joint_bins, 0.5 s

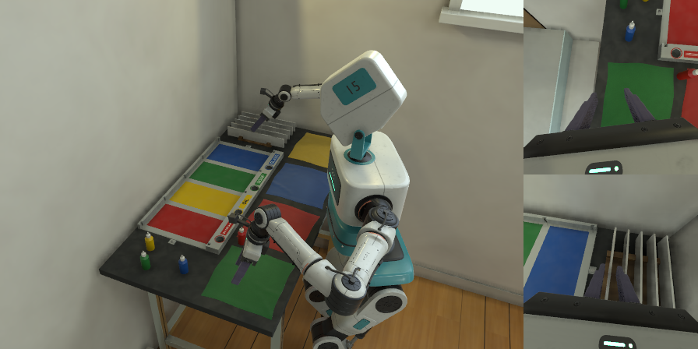R joints 66 109 -76 92 91 -46 11, 387 -706 908, 52 -24 -82, -42 -91 0, 27. L joints 100 63 -87 119 -95 84 -134, 473 254 960, 34 -6 -94, -18 -98 0, 64. Torso joints 304. Base. Camera 455 1217 2058, -4 -80 -60, -100 5 1

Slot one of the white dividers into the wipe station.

121 123 112 126 124 151 135 54 128 128 128 128 128 128 128 128 128 128 128 128
